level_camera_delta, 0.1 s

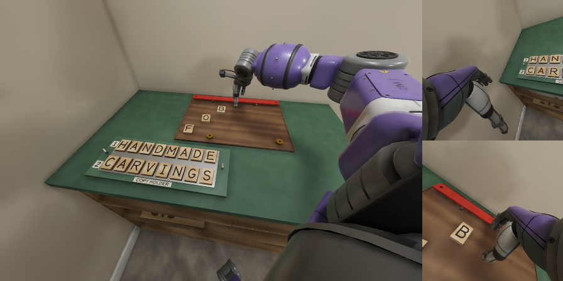R 120 365 608, 0 100 -1, 15 1 99, 60, tips 15 9 125, 24 84 126, 6 85 126, -10 40 65. L -397 201 48, 0 100 0, 64 0 -77, 96, tips 15 12 123, 21 -106 124, 4 -106 125, -13 -107 122. Base. Head -40 47. Camera 448, 0 73 68, 100 0 0

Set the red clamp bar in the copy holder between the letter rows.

R546500524500500500501t500500500i500500500m500500500r500500500 L500500500 B500500500
